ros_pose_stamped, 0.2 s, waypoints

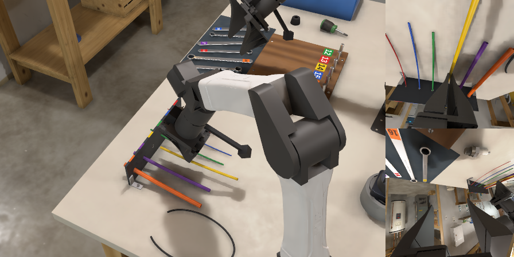R 481 -182 129, 49 63 -60, -81 59 -3, 75. L 410 152 36, 40 5 -91, -12 99 0, 5. Camera 56 643 780, 39 -56 -73, -83 -56 -2
right_pose: {position: {x: 0.4810, y: -0.1821, z: 0.1294}, orientation: {x: -0.410, y: 0.795, z: 0.189, w: 0.404}}
right_gripper: {position: 0.0750}
left_pose: {position: {x: 0.4098, y: 0.1524, z: 0.0357}, orientation: {x: -0.058, y: 0.977, z: 0.014, w: 0.206}}
left_gripper: {position: 0.0049}

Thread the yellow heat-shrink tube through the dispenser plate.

right_pose: {position: {x: 0.4809, y: -0.1820, z: 0.1293}, orientation: {x: -0.410, y: 0.795, z: 0.189, w: 0.404}}
left_pose: {position: {x: 0.4123, y: 0.1521, z: 0.0357}, orientation: {x: -0.058, y: 0.977, z: 0.014, w: 0.206}}
left_gripper: {position: 0.0035}
